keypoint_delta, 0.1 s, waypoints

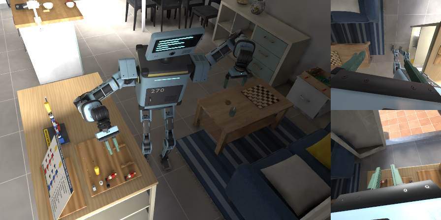R -189 1039 714, 38 72 -58, -83 0 -56, 27. L 491 890 1131, 0 100 0, -97 0 -25, 110. Base. Camera 1403, 5 71 70, 100 -8 0

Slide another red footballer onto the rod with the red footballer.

R506543496524506547535506521 L500500500499500499499499499 B499500500
